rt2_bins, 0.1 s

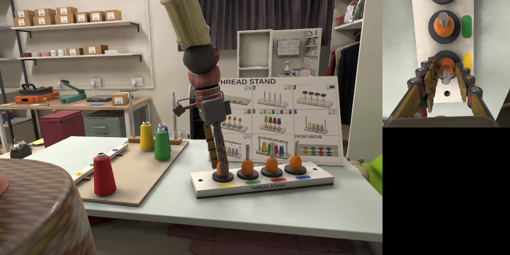R 504 -303 869, 6 -16 -99, -95 -32 0, 31. Base. Camera -169 -351 1142, 95 18 -25, 17 -98 -3

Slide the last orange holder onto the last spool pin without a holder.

0 128 128 128 128 128 128 207 128 128 128
